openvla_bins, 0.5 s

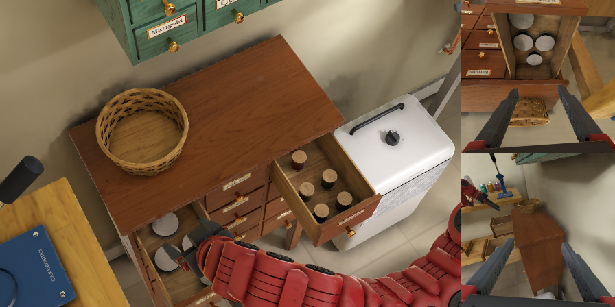R 427 -315 1224, -92 36 13, -21 -76 62, 80. L -79 147 1122, -39 -10 92, -80 54 -28, 67. Camera 1932, 1 -46 -89

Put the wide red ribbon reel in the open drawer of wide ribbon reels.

done
